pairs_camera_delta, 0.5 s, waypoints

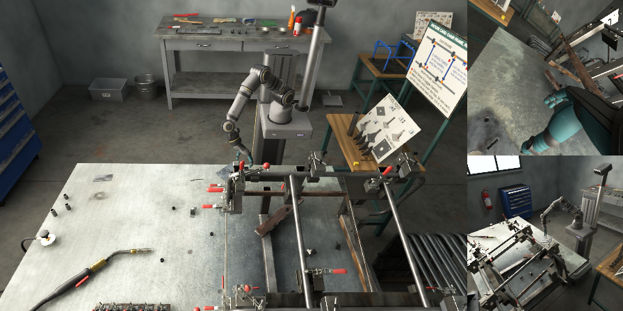R 56 32 1553, -4 75 66, 80 41 -43, 75, tips 13 -4 104, 18 83 105, 3 83 105. Base. Camera 1198, 3 -75 -66

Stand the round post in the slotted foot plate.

position x=+183 y=+38 z=-89 rotation rx=+0.5 ry=-11.9 rz=-10.4 grip=+1 thumb thumb_x=+0 thumb_y=+0 thumb_z=+0 index index_x=+0 index_y=+0 index_z=+0 middle middle_x=+0 middle_y=+0 middle_z=+0 | base forward=+0 left=+0 turn_left=+0.0
